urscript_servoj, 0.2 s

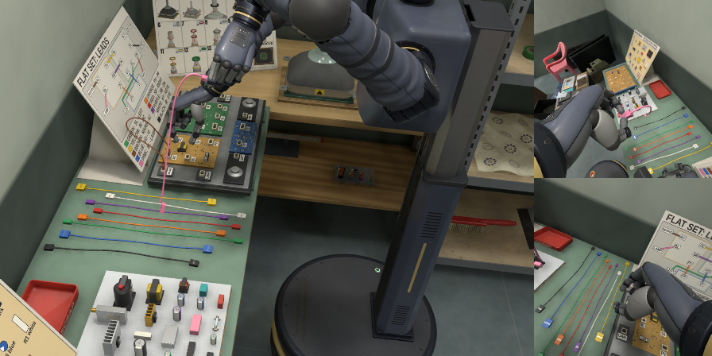R joints 67 17 -83 100 33 -72 93, 542 80 967, 1 34 -94, 100 -2 0, 13, tips 14 27 124, 15 66 126, 6 44 74, -10 41 66, -22 39 60. L joints 140 30 -120 121 -82 102 -8, 463 201 1209, 39 -1 -92, -1 -100 0, 2, tips 18 -34 106, 18 -57 108, 6 -45 63, -10 -43 56, -22 -42 51. Torso joints 756. Base. Camera 308 1279 1899, 1 -76 -65, -99 -8 7
servoj([1.1726, 0.2953, -1.4505, 1.7393, 0.5687, -1.2554, 1.6283]) # right
rq_move(221) # right
set_thumb([0.014, 0.027, 0.124]) # right
set_index([0.015, 0.066, 0.126]) # right
set_middle([0.006, 0.044, 0.074]) # right
set_ring([-0.010, 0.041, 0.066]) # right
set_little([-0.022, 0.039, 0.060]) # right
servoj([2.4407, 0.5251, -2.0965, 2.1041, -1.4332, 1.7753, -0.1453]) # left
rq_move(251) # left
set_thumb([0.018, -0.034, 0.106]) # left
set_index([0.018, -0.057, 0.108]) # left
set_middle([0.006, -0.045, 0.063]) # left
set_ring([-0.010, -0.043, 0.056]) # left
set_little([-0.022, -0.042, 0.051]) # left
set_torso([0.756])
set_base([0.000, 0.000, 0.0000])

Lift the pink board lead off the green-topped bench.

servoj([1.1734, 0.2938, -1.4501, 1.7379, 0.5695, -1.2559, 1.6277]) # right
rq_move(222) # right
set_thumb([0.015, 0.027, 0.124]) # right
servoj([2.4669, 0.4961, -2.0933, 2.0421, -1.4302, 1.7788, -0.1848]) # left
rq_move(255) # left
set_thumb([0.018, -0.040, 0.104]) # left
set_index([0.020, -0.051, 0.105]) # left
set_middle([0.007, -0.045, 0.063]) # left
set_little([-0.021, -0.041, 0.052]) # left
set_base([0.000, 0.000, 0.0002])
